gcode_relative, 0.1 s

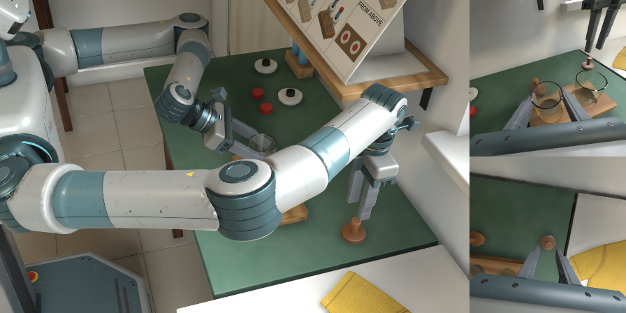R 729 -311 897, 0 0 -100, 1 -100 0, 41. L 602 -77 880, 80 -19 -57, -24 -97 0, 67. Base. Camera 251 -992 1720, 21 72 -66, 96 -27 1

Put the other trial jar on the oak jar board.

T2 G91 G1 X0.1 Y0.1 Z-2.2 A0.0 B0.0 C0.0 S56.9
